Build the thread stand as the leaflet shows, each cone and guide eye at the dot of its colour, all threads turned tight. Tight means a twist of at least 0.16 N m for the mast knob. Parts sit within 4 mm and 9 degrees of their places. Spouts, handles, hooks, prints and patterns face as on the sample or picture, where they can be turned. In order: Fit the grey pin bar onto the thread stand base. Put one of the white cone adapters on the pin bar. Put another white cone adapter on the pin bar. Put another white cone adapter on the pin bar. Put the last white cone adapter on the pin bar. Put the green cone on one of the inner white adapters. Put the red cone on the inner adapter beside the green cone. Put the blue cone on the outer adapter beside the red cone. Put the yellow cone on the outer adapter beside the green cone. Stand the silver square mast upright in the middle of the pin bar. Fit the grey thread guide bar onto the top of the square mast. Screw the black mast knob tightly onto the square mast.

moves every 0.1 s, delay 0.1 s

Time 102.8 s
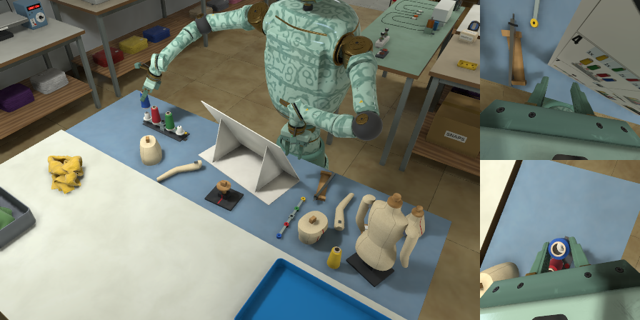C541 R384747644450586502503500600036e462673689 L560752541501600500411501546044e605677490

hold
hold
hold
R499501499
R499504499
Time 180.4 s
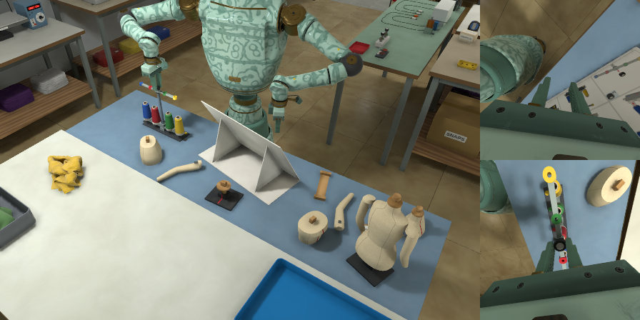C541 R408724628500600500450500414022e372667690 L546754590500600501492501400037e615677593

hold
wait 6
R500499501500522500500
R500499501500544500500
R500499500501551500500
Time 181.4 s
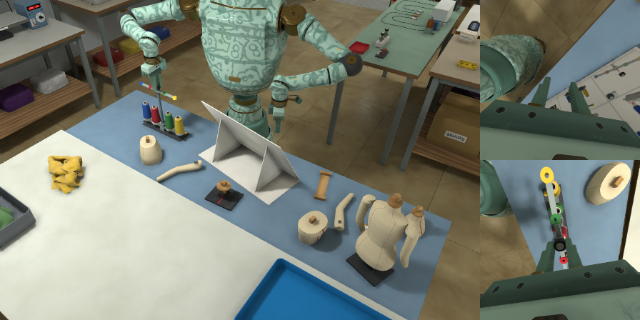C541 R408724628500600500438500421022e372667690 L546754590500600501492501400037e615677593

R500500500501552500500
R500500501500552500500
R500500501500551500500
R500500500500552500500
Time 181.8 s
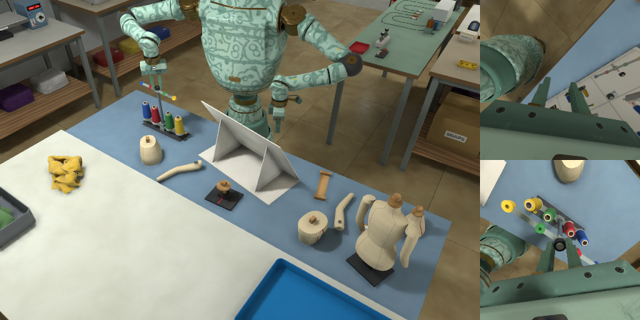C541 R408724628500600500401500488022e372666690 L546754590500600501492501400037e615676593

R500500500500552500500
R500500500500552500500
R500500500500552500500
R500500500500552500500
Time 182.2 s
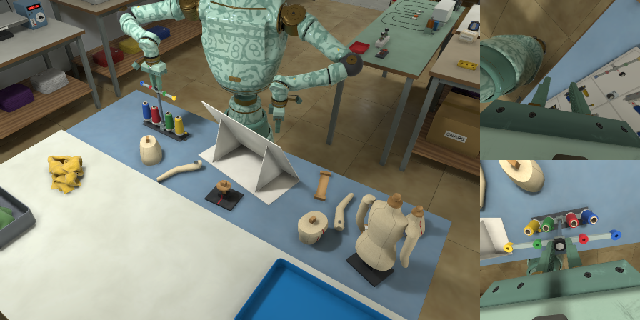C541 R408724628500600500428500569022e372665689 L546754590500600501492501400037e615677593

R500500501500552500500
R500500501500552500500
R500500501500552501500
R500500500501551501500
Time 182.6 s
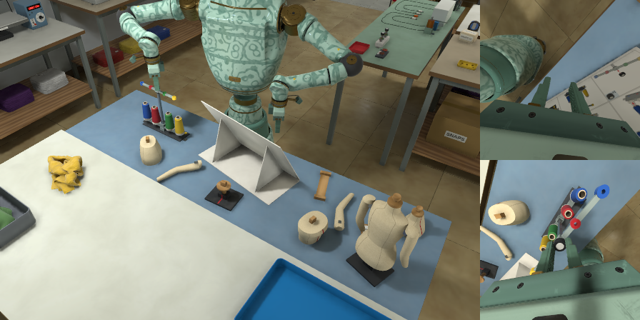C541 R408724628500600500489500599022e372665689 L546754590500600501492501400037e615677593

R500500500501551500500
R500500501500552500500
R500500501500552501500
R500500501500552500500
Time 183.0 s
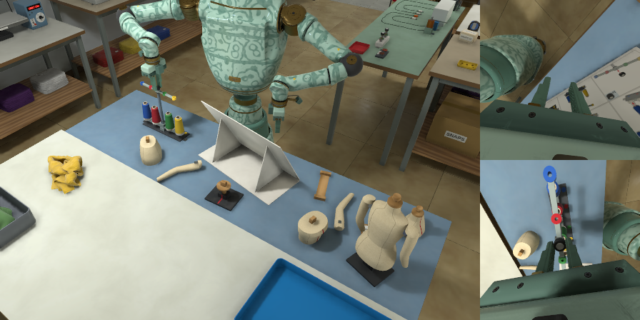C541 R409724628500600500570500571022e371664689 L546754590500600501492501400037e615677593

R500499500500552500500
R500499500501552500500e499495497
R500499500501552500500
R500499501500552501500
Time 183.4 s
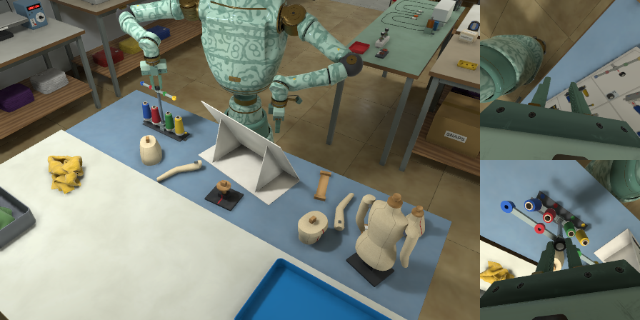C541 R409724628500600500600500501022e371662689 L546754590500600501492501400037e615677593

R500499501500552501500
R500499500500552500500
R500499500500551500500
R500499500500551500500
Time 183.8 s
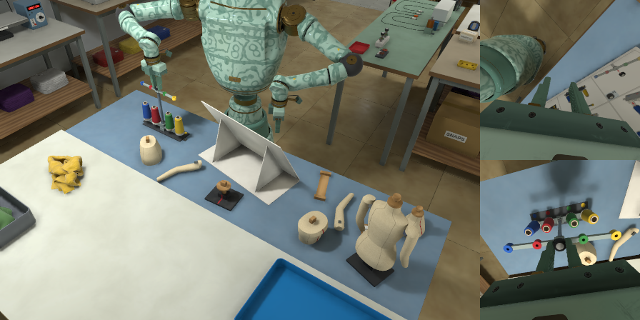C541 R409724628500600500571500429022e371662688 L546754590500600501492501400037e615677593

R500499501500552500500
R500499500500552500500
R500499500500548500500
R500499500500530500500
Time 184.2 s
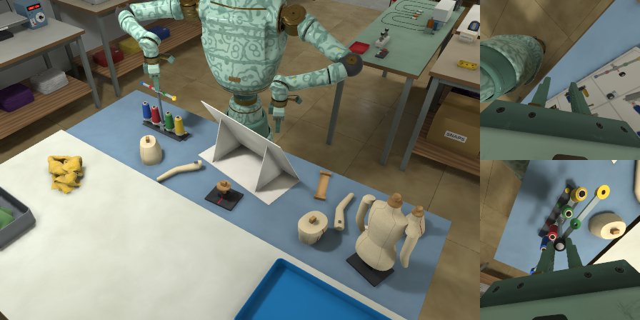C541 R409724628500600500501500400022e371661688 L546754590500600501492501400037e615677593

R500499501500511501500
hold
hold
R500499500501500500513
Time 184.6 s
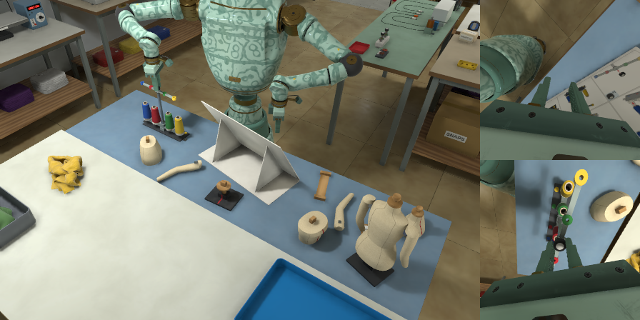C541 R409724628500600500483500401022e371661688 L546754590500600501492501400037e615677593

hold
hold
hold
R500500501500496500500
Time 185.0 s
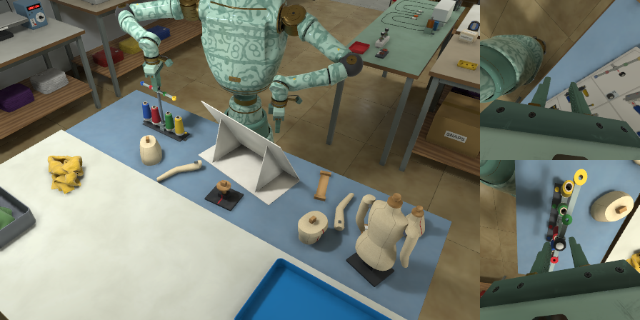C541 R409724628500600500483500401035e371661688 L546754590500600501492501400037e615677593

R500500500500478500500
R500500500500458500500
R500500501500450500500
R500499501500448500500
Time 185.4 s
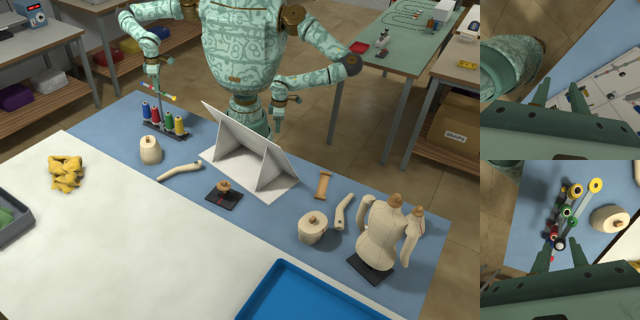C541 R409724628500600500525501403035e371662688 L546754590500600501492501400037e615677593

R500499500500448500500
R501500500500448500500
R500500500500448500500
R500500501500448500500
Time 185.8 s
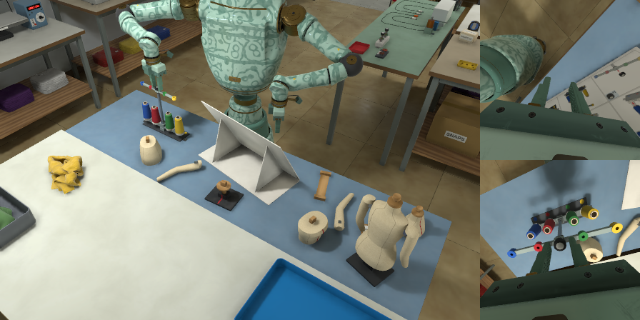C541 R409724628499600500581501442035e371662688 L546754590500600501492501400037e615677593

R500499501500448499500
R500499500500448500500e500498500
R500500500500448500500
R501500500500448500500
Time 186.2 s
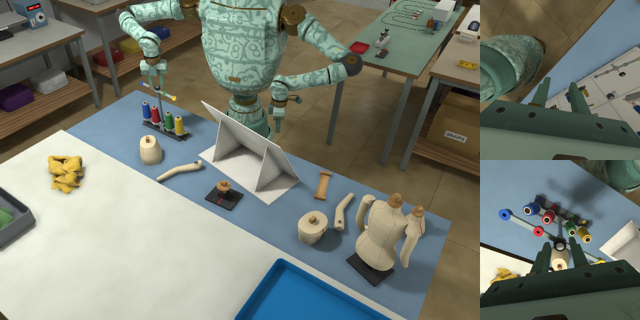C541 R408724628500600500599500517035e371663689 L546754590500600501492501400037e615676593

R501500501500448500500
R500500501500448500500
R500500501500448500500
R500500500500449500500
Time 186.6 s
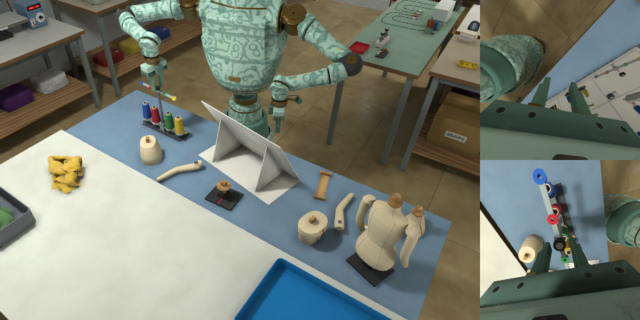C541 R409724628500600500549500587035e371664689 L546754590500600501492501400037e615676593

R500499500500449500500
R500499500500448500500
R500499500500448500500
R500500501500448500500
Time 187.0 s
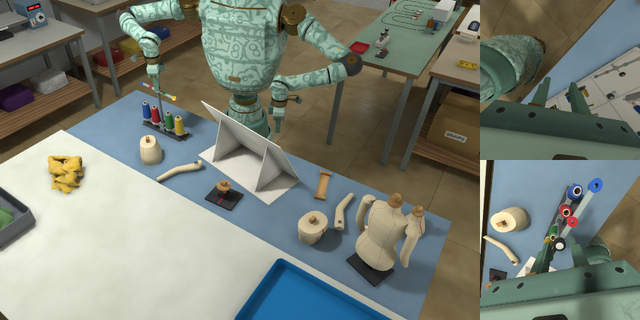C541 R409724628500600500473500596035e372665689 L546754590500600501492501400037e615676593

R500500501500448500500
R500500500500448500500
R500500500500448500500
R500500500500448499500
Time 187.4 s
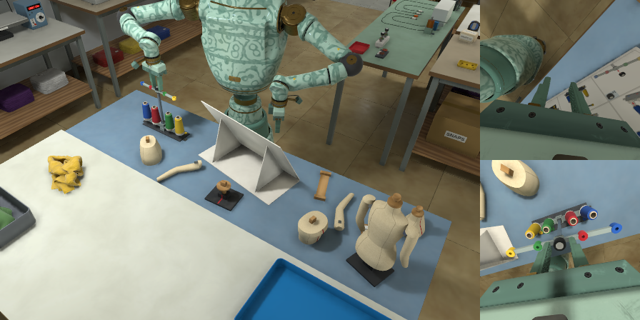C541 R409724628499600500412499548035e372666689 L546754590500600501492501400037e615676593

R500499500500448499500
R500499501499448500500e500498501
R500500500499448500500
R500500500500448500500
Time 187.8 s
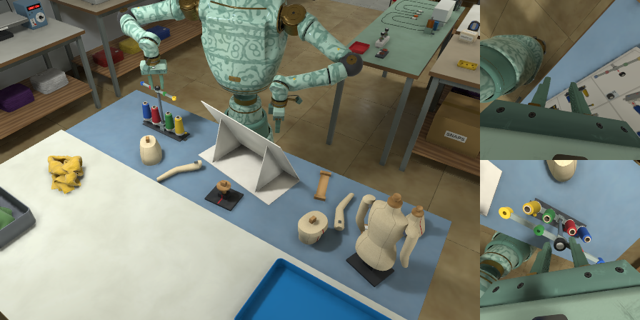C541 R409724628499600500404499471035e372666689 L546754590500600501492501400037e615676593

R500500500500448500500
R500499500500452500500
R500499501500470500500
hold
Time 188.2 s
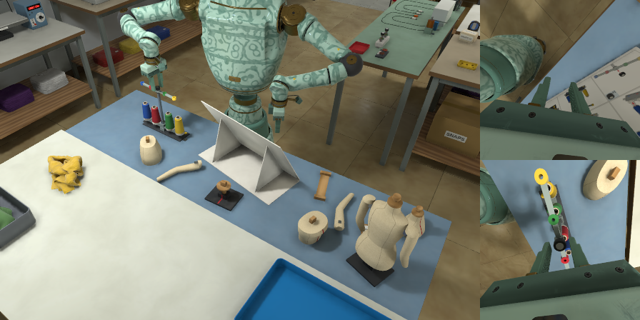C541 R408724628499600500443500418035e372667689 L546754590500600501492501400037e615676593

hold
R500500500500500500465
hold
hold
hold
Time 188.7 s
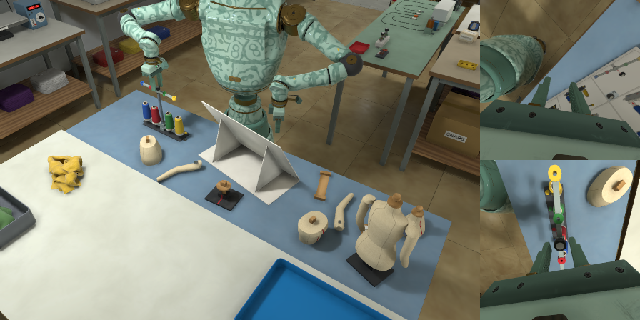C541 R408724628499600500451500413033e372667689 L546754590500600501492501400037e615676593

hold
hold
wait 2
R500499500500522500500
R500499500500543500500
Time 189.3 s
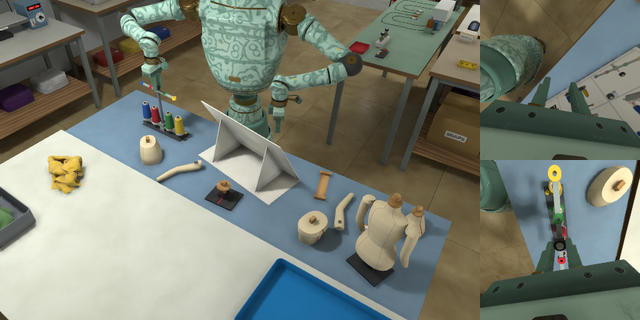C541 R408724628499600500447500415022e372667689 L546754590500600501492501400037e615676593

R500500500500549500500
R500500501500550500500
R500500501500550500500
R500500500500550500500
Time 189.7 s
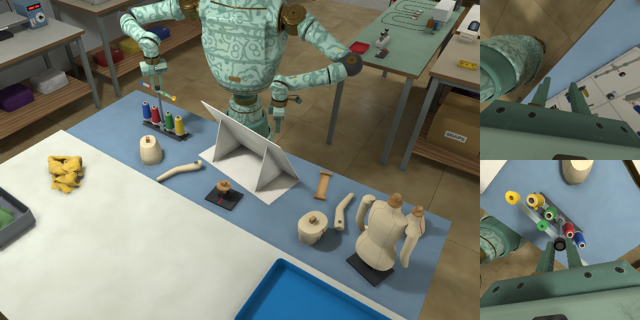C541 R408724628500600500401500483022e372666689 L546754590500600501492501400037e615676593

R500500500500550500500
R500500500500550501500
R500500501500551501500
R499500501500551500500
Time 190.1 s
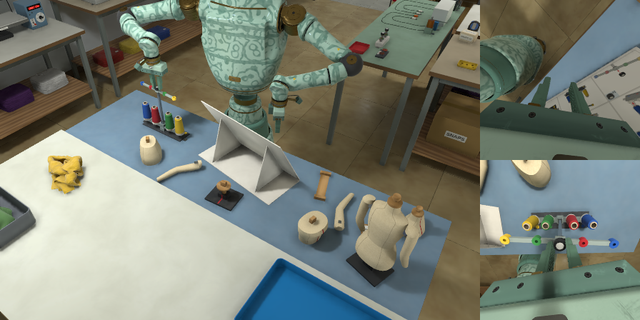C541 R409724628500600500412500548022e372666689 L546754590500600501492501400037e615676593

R499500500500550500500
R500500500501550501500
R500500500501550501500
R500500501500550501500
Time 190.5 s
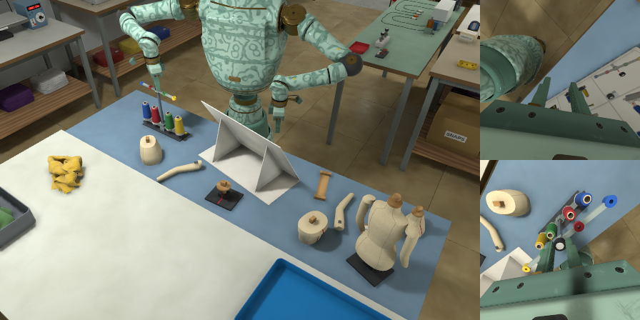C541 R409724628500600500470500596022e372665689 L546754590500600501492501400037e615676593

R500500501500550501500
R500500501501550500500
R499500500501550500500
R500500501501550500500
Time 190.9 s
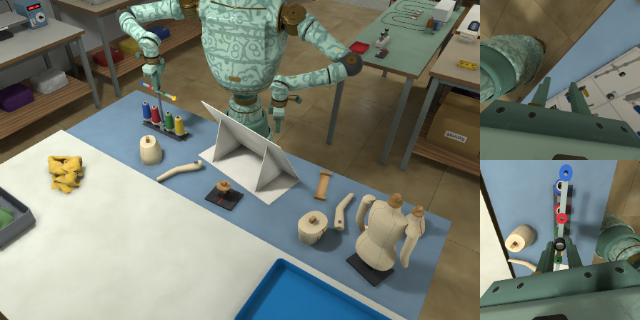C541 R409724628500600500545500589022e371664689 L546754590500600501492501400037e615676593

R500500501501551501500
R500500501501551500500
R500499501501550500500
R500499501500550500500
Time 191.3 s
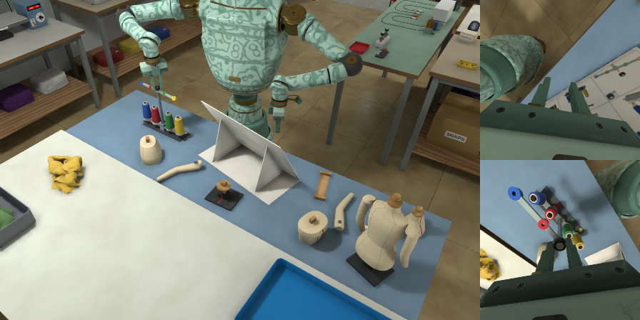C541 R408724628500600500597500524022e371663689 L546754590500600501492501400037e615676593

R500499501500550500500
R500499500501547500500
R500499500501529500500
R500499501500510500500
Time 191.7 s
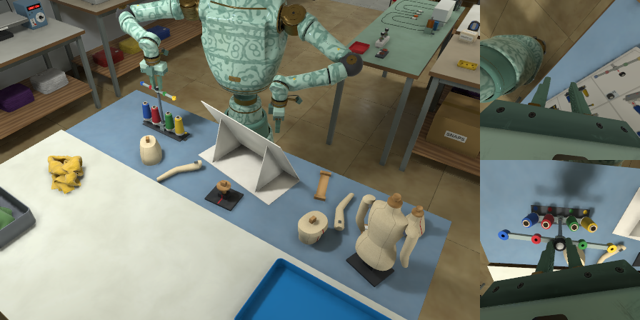C541 R408724627500600500594500465022e371663689 L546754590500600501492501400037e615676593

hold
hold
R500499500501522500500
R500500500501541500500
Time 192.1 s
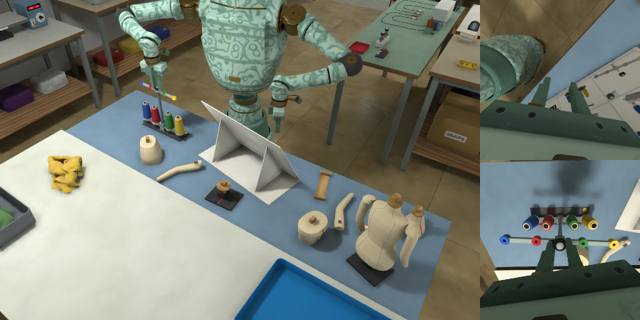C541 R408724628500600500586500449022e371663689 L546754590500600501492501400037e615676593

R500500501500530500500
R500499501
hold
hold
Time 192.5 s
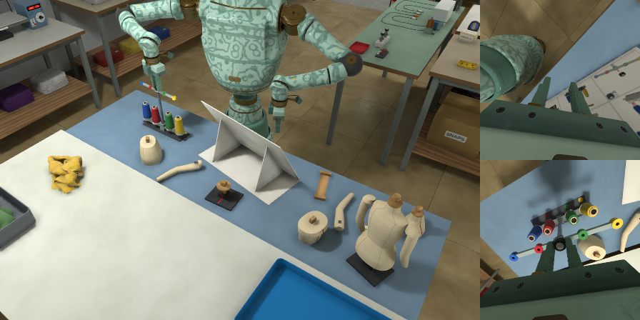C541 R408724628500600500570500428022e371662689 L546754590500600501492501400037e615676593

R500499500500523500500
R500499500500546500500
R500499500500553500500
R500500500500550500500
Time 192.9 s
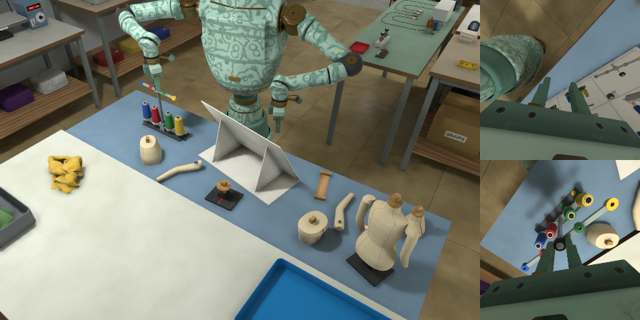C541 R408724628500600500523500403022e371662689 L546754590500600501492501400037e615676593

R500499501500531501500e499495499
hold
R500499500500501500500
hold
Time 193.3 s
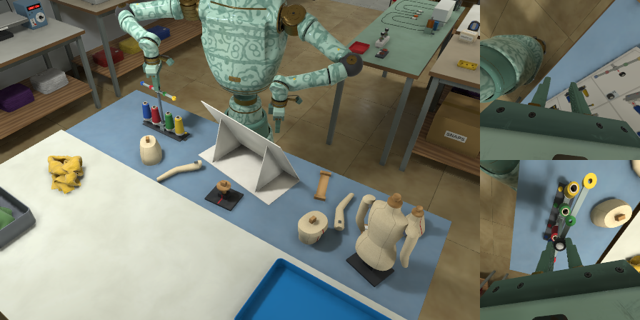C541 R408724628500600500495500400022e371661688 L546754590500600501492501400037e615677593

hold
R500499501500500500513
hold
hold
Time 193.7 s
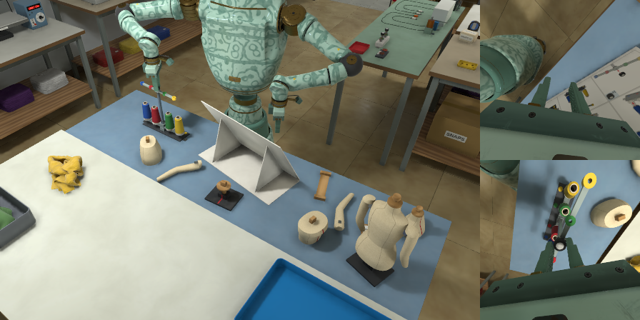C541 R408724628500600500495500400035e371661688 L546754590500600501492501400037e615677593

R500500500
R500500500500497500500
R501500500500480500500
R501500500500461500500
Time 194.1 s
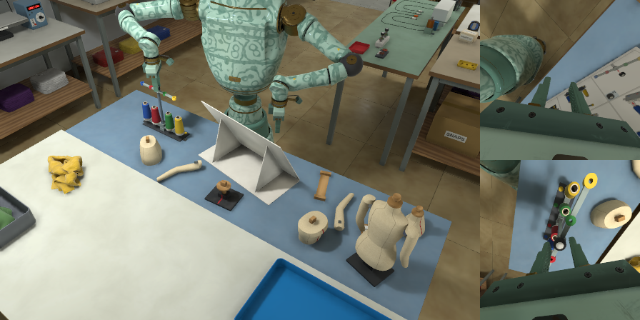C541 R408724628500600500508500400035e371661688 L546754590500600501492501400037e615677593

R500499500500452500500
R500499501500451500500
R500500501500451500500
R501500500500451500500
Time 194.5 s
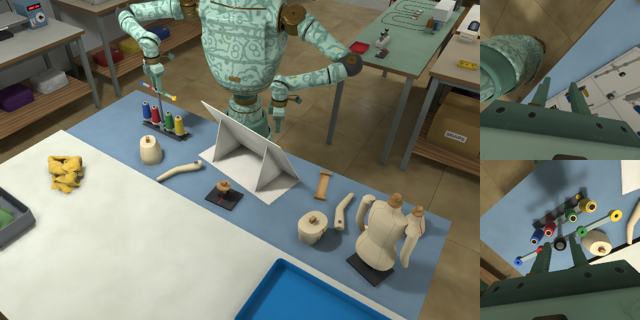C541 R408724628500600500566500425035e371662688 L546754590500600501492501400037e615677593

R501500500500451500500
R500499500500451500500
R500499501500451500500
R500500501500451500500
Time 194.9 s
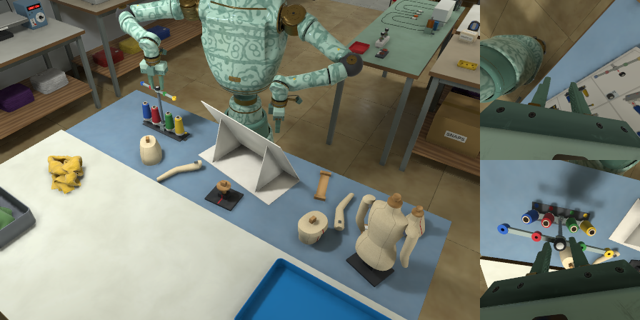C541 R409724628500600500600500499035e371663689 L546754590500600501492501400037e615677593

R500500500500451500500
R500500500500454500500
R500499500500472500500
R500500501500490500500
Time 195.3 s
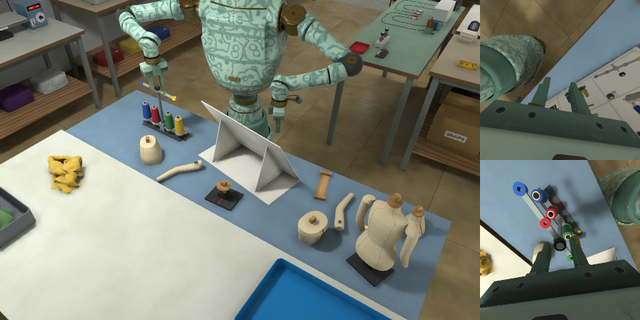C541 R409724628500600500583500555035e371663689 L546754590500600501492501400037e615677593

hold
R500500500500500500465
R500499500500501500500
hold
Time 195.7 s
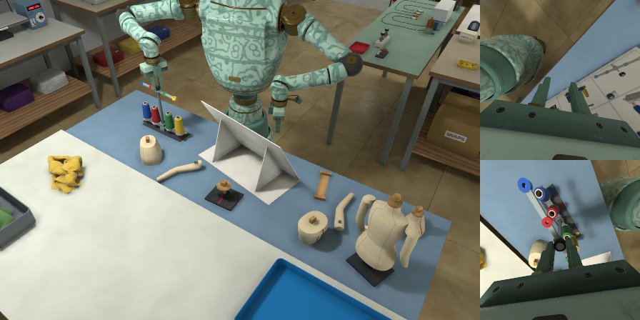C541 R409724628500600500581500559022e371664689 L546754590500600501492501400037e615677593

hold
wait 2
R501499500500523500500
R501499501500545500500
R500499501500553500500
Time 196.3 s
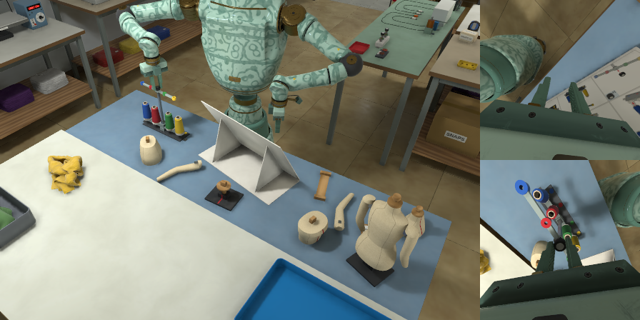C541 R409724628500600500593500537022e371663689 L546754590500600501492501400037e615677593

R500499500500550500500
R500499500500531500500
R500499500500511500500
hold
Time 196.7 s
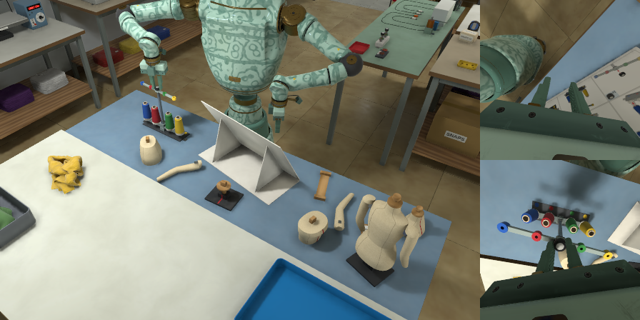C541 R409724628500600500598500482022e371663689 L546754590500600501492501400037e615677593

hold
R500499501500522501500
R500499501500545501500
R500499500500554500500
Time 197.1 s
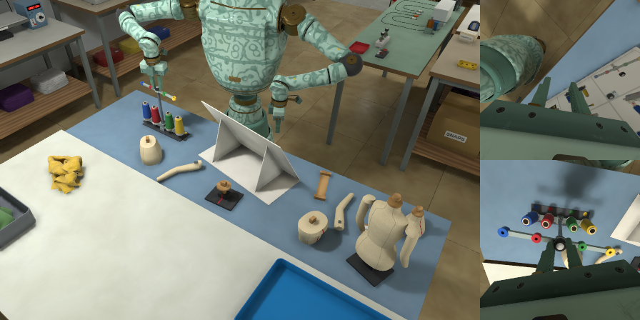C541 R409724628500600500591500458022e371663689 L546754590500600501492501400037e615677593

R500499500500550500500
R500499500500531501500
R500499501500511501500
hold
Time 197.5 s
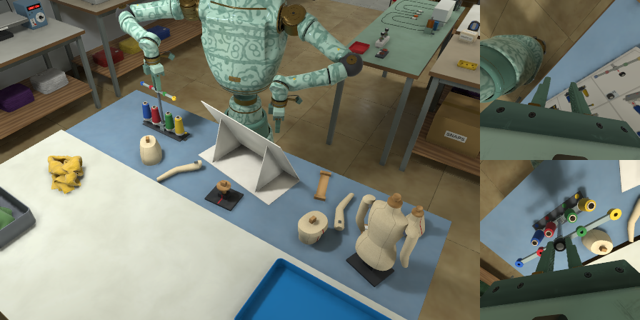C541 R409724628500600500554500416022e371662688 L546754590500600501492501400037e615677593

hold
R500499500500520500500
R500499500500541500500
R500499500500548500500
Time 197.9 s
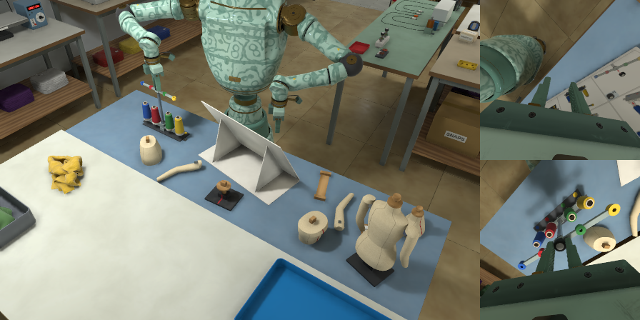C541 R409724628500600500533500406022e371662689 L546754590500600501492501400037e615677593

R500499500500545500500
R500499500500529500500e500496498
hold
hold
